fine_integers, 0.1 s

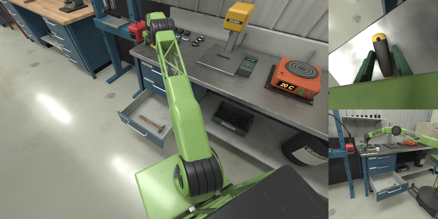R 1230 -241 596, 37 8 -93, 22 -98 0, 45. Base. Camera 7 163 1256, 54 -26 -80, -43 -90 0
123027,-24107,59578,-30284,-3406,-5885,4469,0,0,0

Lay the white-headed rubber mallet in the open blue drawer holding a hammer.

123034,-24114,59576,-30288,-3405,-5890,2969,3,-19,0
